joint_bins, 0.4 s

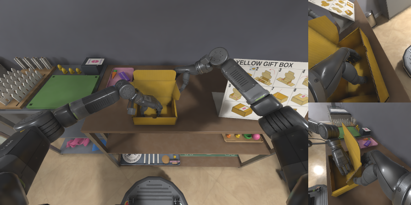R joints 62 34 -50 78 98 -71 -7, 520 -91 980, -35 40 -85, 67 74 7, 49, tips 11 13 124, 21 78 126, 4 75 125, -12 75 122, -27 74 109. L joints 59 29 -71 90 79 -57 -29, 461 18 837, 1 -1 -100, -18 98 -1, 62, tips 15 -6 124, 21 -83 125, 4 -83 125, -13 -85 122, -27 -87 109. Torso joints 310. Base. Head 0 49. Camera 82 0 1396, 64 0 -77, 1 -100 0

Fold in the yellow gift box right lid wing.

126 127 129 119 143 132 141 116 128 126 128 128 130 128 128 123 128 128 123 128 128 123 128 128 128 128 128 128 128 128 156 128 128 128 128 127 128 128 128 128 128 128 128 128 128 128 127 128 128 128 128 128
